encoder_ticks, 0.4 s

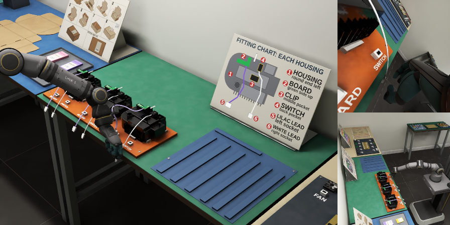R joints 5 67 -28 67 -15 50 86, 506 -288 -3, -15 3 -99, -10 -99 -1, 11, tips 14 22 90, 14 56 92, 5 36 63. Torso joints 551. Base. Camera -292 -1432 1079, 57 61 -55, 73 -69 -1
2106,2811,1728,2807,1878,2620,3022,11,14,22,90,14,56,92,5,36,63,551,0,0,2048

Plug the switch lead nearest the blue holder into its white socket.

2111,2838,1731,2778,1879,2622,3025,11,14,22,90,14,56,92,5,36,63,551,0,0,2048
